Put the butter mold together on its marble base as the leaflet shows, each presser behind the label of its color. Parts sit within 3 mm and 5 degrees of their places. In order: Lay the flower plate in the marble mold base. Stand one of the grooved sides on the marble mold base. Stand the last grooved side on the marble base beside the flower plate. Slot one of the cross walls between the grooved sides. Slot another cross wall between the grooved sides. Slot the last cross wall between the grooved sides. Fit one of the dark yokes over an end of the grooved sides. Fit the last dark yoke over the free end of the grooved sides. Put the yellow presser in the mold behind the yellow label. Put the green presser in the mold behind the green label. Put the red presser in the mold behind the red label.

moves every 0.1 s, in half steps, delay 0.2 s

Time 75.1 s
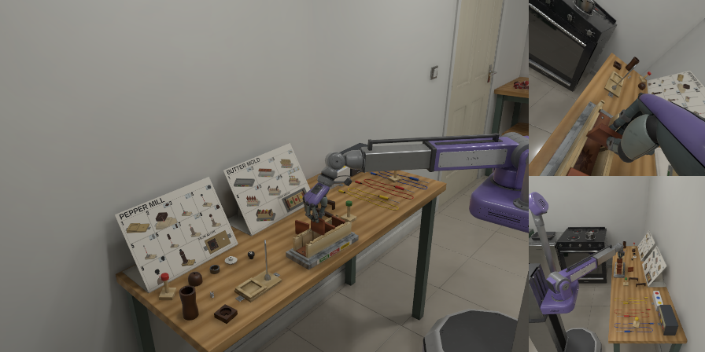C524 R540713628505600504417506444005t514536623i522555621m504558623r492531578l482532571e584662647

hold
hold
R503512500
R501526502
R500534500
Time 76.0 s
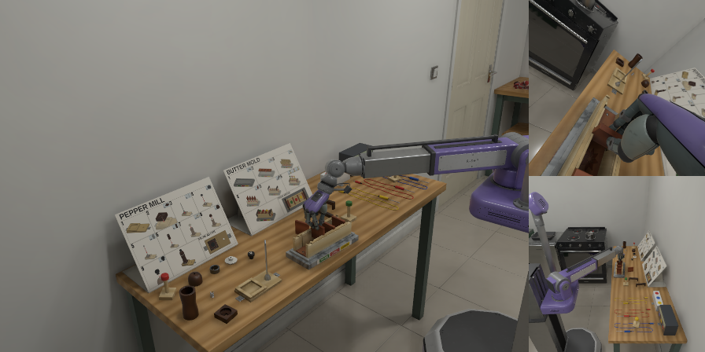C524 R540723628505600504417506444005t514536623i522555621m504558623r492531578l482532571e584671647

hold
Rt500508499i498503501m499500500
Rt501511498i498504501
Rt501510498i499503501
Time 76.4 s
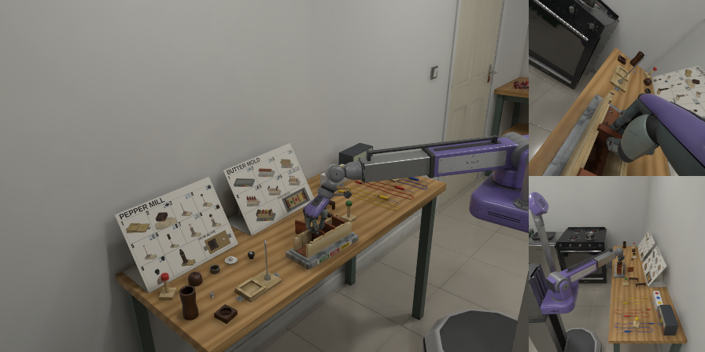C524 R540726628505600504417506444005t514536623i522555621m504558623r492531578l482532571e584673647

R501500502t501502499i501498500
Rt500498499i501496499m501498499
Rt500497499i501497499m501499499
R501498502i500499500
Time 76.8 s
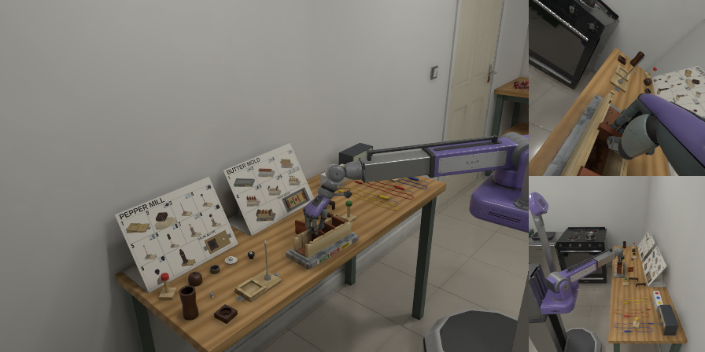C524 R541726628505600504417506444007t514537623i521559622m503560624r492531578l482532571e584673647

Rt500499500m500501500
R503494500t500497500i500502501m500503500
R503480500t501494500i501507501m500506500
R501466502t501494500i501509501m501507500
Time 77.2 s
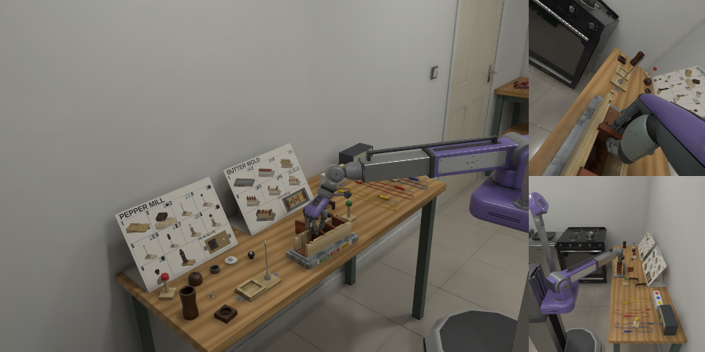C524 R540726628505600504417506444010t514534623i522558622m504560623r492531578l482532571e584673647

R500460507498498501500
R496462515500496503500i501503500m502502500
R488472535500490503500m501500500
R482488557498484501500
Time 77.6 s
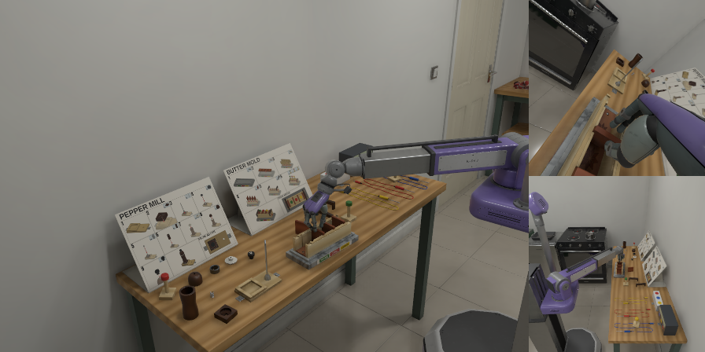C524 R540719629504600503418505443024t515528623i523566623m505567623r492531578l482532571e584666648

R473500579497478502500
R468508592497474502500t500500499
R468514592497472502500
R470520585497474502500
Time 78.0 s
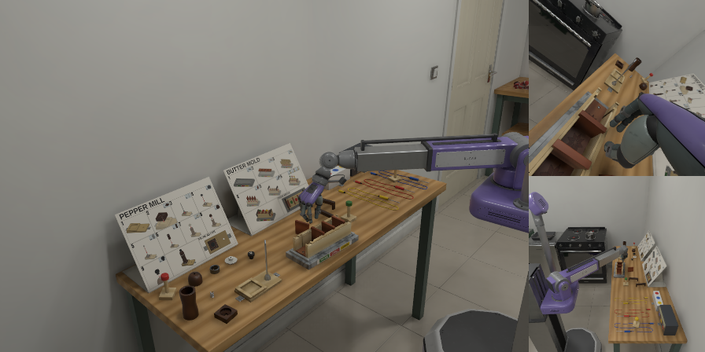C524 R536717640502600503424503435024t515528623i524566623m506567623r492531578l482532571e579666660

R479528564497482502500
R487534541498490501500
R497534520
R501528504
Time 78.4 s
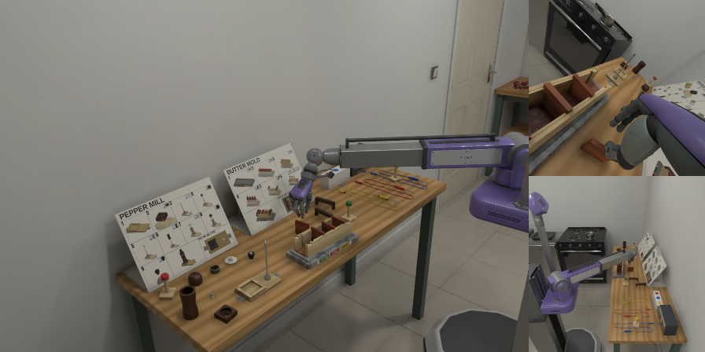C524 R529722658500600500438500422024t515528622i524566623m506567623r492531578l482532571e568671679

R502514499
hold
R504498499
hold
